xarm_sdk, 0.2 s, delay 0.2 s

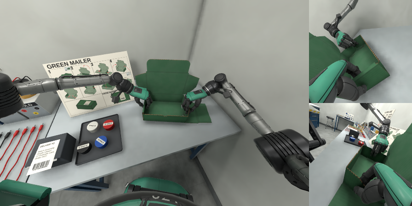R 503 -118 41, -30 17 -94, -9 97 21, 0, tips 20 38 123, 22 52 126, 5 46 121, -10 40 60, -16 33 71. L 507 127 47, 9 -10 -99, -9 99 -11, 6, tips 16 -36 124, 23 -56 124, 6 -57 124, -10 -43 56, -22 -42 51. Base. Head 8 42. Camera 127 11 509, 66 10 -75, 14 -99 -2
right.set_servo_cartesian([502.6, -117.7, 41.4, 167.4, -16.0, -170.9])
right.set_gripper_position(0)
right.move_thumb(19.5, 38.5, 123.0)
right.move_index(22.2, 51.6, 126.1)
right.move_middle(4.9, 45.8, 121.5)
right.move_ring(-9.7, 40.2, 60.4)
right.move_little(-16.5, 33.0, 71.5)
left.set_servo_cartesian([506.8, 127.3, 47.4, -173.8, 4.4, -174.1])
left.set_gripper_position(53)
left.move_thumb(16.3, -35.6, 124.2)
left.move_index(23.2, -56.4, 124.5)
left.move_middle(6.1, -56.6, 124.3)
left.move_ring(-10.2, -43.5, 56.0)
left.move_little(-22.3, -42.1, 51.1)
base.move(0.0, 0.0, 0.0)
head.move(8.0, 42.1)

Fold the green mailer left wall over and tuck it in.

right.set_servo_cartesian([501.3, -118.2, 30.9, 167.7, -18.1, -171.1])
right.move_thumb(20.3, 71.4, 105.1)
right.move_index(18.1, 30.4, 115.6)
right.move_middle(4.7, 34.8, 114.3)
right.move_ring(-10.0, 40.1, 60.2)
right.move_little(-17.8, 34.1, 73.7)
left.set_servo_cartesian([503.6, 128.7, 35.5, -173.1, 0.4, -174.1])
left.set_gripper_position(0)
left.move_thumb(20.1, -70.6, 106.1)
left.move_index(20.3, -41.4, 117.4)
left.move_middle(5.3, -40.7, 115.1)
left.move_ring(-10.2, -42.5, 57.0)
left.move_little(-21.3, -41.1, 52.1)
base.move(-0.1, 0.0, 0.0)
